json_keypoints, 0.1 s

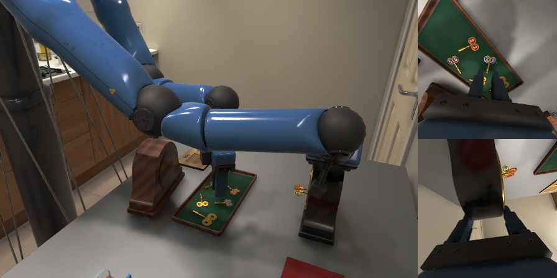R 712 -218 154, 27 72 -64, -94 34 0, 67. L 465 -193 53, -1 -2 -100, 25 -97 1, 21. Base. Camera 470 -820 493, -5 90 -44, 100 5 0
{"right": {"points": [680.0, -303.9, 231.2, 752.8, -232.5, 154.5, 670.8, -202.6, 154.0]}, "left": {"points": [466.2, -191.1, 172.5, 470.4, -212.7, 52.8, 460.4, -173.5, 52.2]}, "base": [0.0, 0.0, 0.000]}

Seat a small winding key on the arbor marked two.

{"right": {"points": [680.1, -304.0, 229.2, 747.2, -230.6, 151.7, 674.4, -204.3, 152.2]}, "left": {"points": [464.1, -192.6, 162.4, 468.3, -212.3, 42.4, 459.5, -172.8, 42.5]}, "base": [0.1, -0.1, 0.000]}
